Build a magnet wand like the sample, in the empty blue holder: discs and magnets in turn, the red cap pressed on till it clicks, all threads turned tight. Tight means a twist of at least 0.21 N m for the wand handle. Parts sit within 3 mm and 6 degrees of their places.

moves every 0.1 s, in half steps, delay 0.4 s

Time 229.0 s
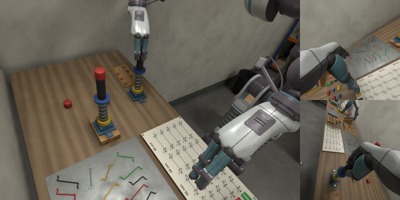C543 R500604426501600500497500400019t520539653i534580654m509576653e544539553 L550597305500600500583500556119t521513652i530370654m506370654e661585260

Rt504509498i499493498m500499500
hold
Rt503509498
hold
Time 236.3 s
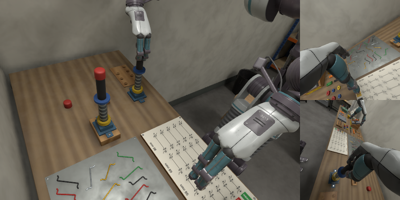C543 R500604426499600499528500404029t521533653i534583655m508581654e539530548 L550597305500600500583500556119t521513652i530370654m506370654e661585261

R503500497502386499500
R502502499502384501500
R502502499502384501500
R502500499504384501500
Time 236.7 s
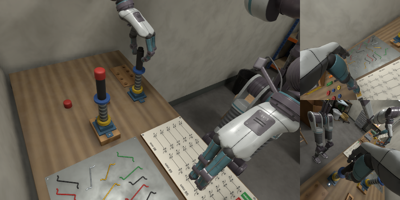C543 R500604426499600499582500443038t521529653i534587655m509587655e524513530 L550597305500600500583500556119t521513652i530370654m506370654e661585260

R502500501504384501500
R502500501504386501500
R502500501504418501500
R502498501503464503500
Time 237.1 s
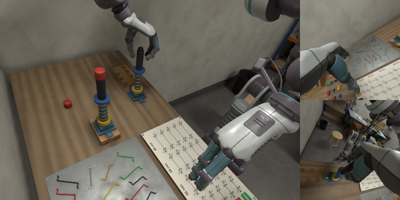C543 R500604425500600498598501522038t521529653i534587655m509587655e513505509 L550597305500600500583500556119t521513652i530370654m506370654e661585260

R499500502501492502500
hold
hold
hold
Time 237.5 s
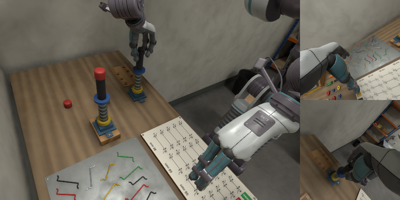C543 R501604425501600499560500580038t521529653i534587655m509587655e509500496 L550597305500600500583500556119t521513652i530370654m506370654e661585260

hold
Rt500502500i500498500m500497500
R499500502500502500500t500505500i500494500m500495500
Rt500508500m500495500
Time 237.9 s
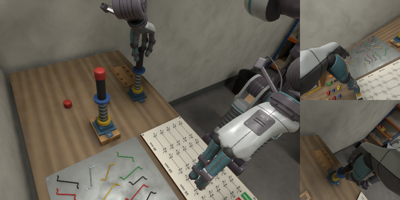C543 R500604425500600499553501585038t521529653i534587655m509587655e509499495 L550597305500600500583500556119t521513652i530370654m506370654e661585260

R499500502500504500500t500504500i500495500m500495500
R500500500500506500500t500503500i500495500m500495500
R501500498500510500500t500503500
R500500500500518500500t501501500i500499500m500499500
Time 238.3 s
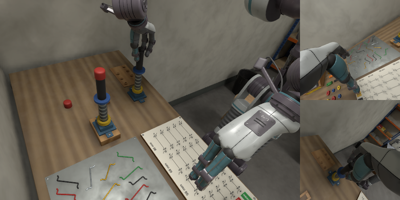C543 R500604425500600500554500584034t521531653i534585655m509584655e509499495 L550597305500600500583500556119t521513652i530370654m506370654e661585260

R500500500500532500500t501507499i499497499m500498499
R498502501500562500500t502513497i499494498m500495498
R498500501500592500500t502514496i499493498m499494497
R498500501498606499500t502515496i499491498m499492497
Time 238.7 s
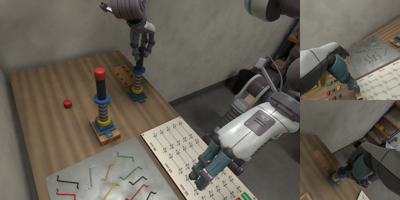C543 R500604425500600500557500582023t521535653i534579655m509578655e509499496 L550597305500600500583500556119t521513652i530370654m506370654e661585260

R499500502498610499500
R499500502499610498500
R499500502498610499500
R499500502498610499500
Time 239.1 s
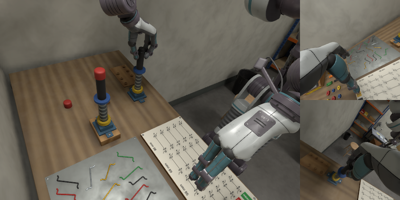C543 R500604425499600500586501551020t521538653i534578654m509577654e510502501 L550597305500600500583500556119t521513652i530370654m506370654e661585260

R501500502498608499500t502512497i499493498m500494498
R499500502496604501500i499494498m500495498
R499498502496598501500t502511497
R502498501498592501500t502510497
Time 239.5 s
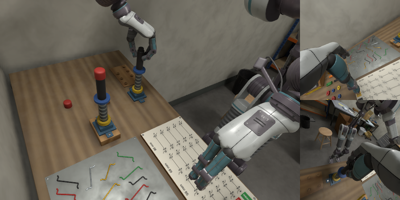C543 R500604426500600501599500484019t521538653i534577655m509577654e517508519 L550597305500600500583500556119t521513652i530370654m506370654e661585260

R502500501498584501500m500495499
R501498498498580501500t503511497
R500498500498576501500t503514497i499494498m500494498
R500498500498576501500e550582536
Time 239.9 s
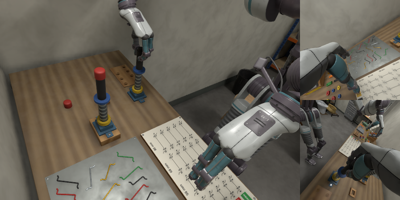C543 R500604426500600501553501415019t520537653i534577654m509577654e532520540 L550597305500600500583500556119t521513652i530370654m506370654e661585260

R500498500499570502500
R501498498499546502500t502512497m500495498
Rt502511497
Rt502508498i499495499m500497499
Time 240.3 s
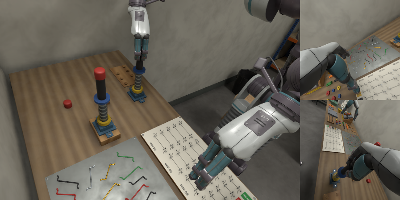C543 R500604426501600500497500400020t521537653i534577654m509576654e545540553 L550597305500600500583500556119t521513652i530370654m506370654e661585260

Rt501506499i499496499
Rt501504499i499497499m500498499
R500498500500496500500t500502500i500499500m500499500
R500500500500488500500t500501500i500501500m500500499
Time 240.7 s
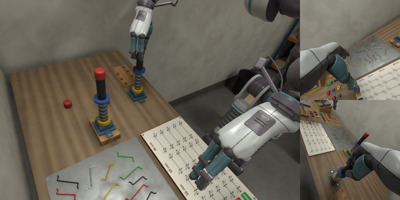C543 R500604426501600500463500407020t521537653i534577654m509577654e549546556 L550597305500600500583500556119t521513652i530370654m506370654e661585260

R500500500500464500500t500500499m500501500
R500500500500442500500
R500500500500430500500t500499500i500501500m500501500
R500500500500424500500t500497500i500503500m500503500
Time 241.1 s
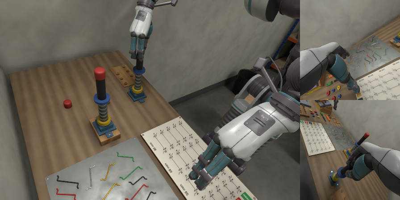C543 R500604426500600500464500407021t521536653i534578655m509577655e549546556 L550597305500600500583500556119t521513652i530370654m506370654e661585260

R500500500502422501500t500496500i500504499m500504500
R500500500502420499500t500498500i500502500
R501502498501412498500i500501500m500501500
R501502496501404498500t500501500m500501500
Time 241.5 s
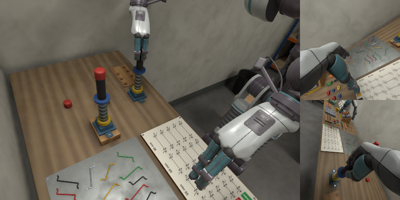C543 R500604426500600500506500400025t521534653i534580655m509578654e545539553 L550597305500600500583500556119t521513652i530370654m506370654e661585260

R501502496502396499500
R501500498502388499500m500501500
R502500499502384499500
R503500497502384499500
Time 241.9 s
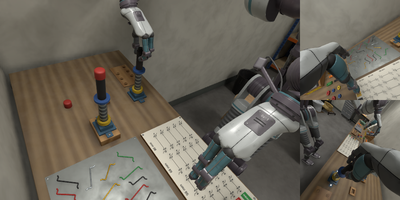C543 R500604426499600499556500417030t521532653i534583655m509582654e532520541 L550597305500600500583500556119t521513652i530370654m506370654e661585260

R502500499504386501500
R502500499504386501500
R502500501504384501500
R502500501504384501500
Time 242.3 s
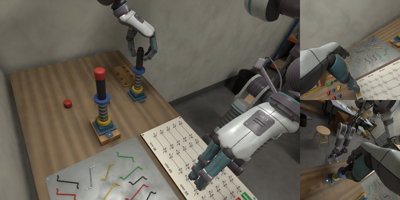C543 R500604426500600498598500481030t521533653i534583654m509583655e517507518 L550597305500600500583500556119t521513652i530370654m506370654e661585261

R502500501504418501500
R502500501502462501500
hold
hold
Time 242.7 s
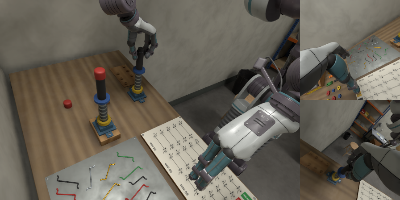C543 R500604425500600498580501559030t521533653i534583654m509583655e510501500 L550597305500600500583500556119t521513652i530370654m506370654e661585260

hold
hold
R501500498502504501500t500502500i499498500m500497500
R500500500500510500500t500504500i499495500m500495500
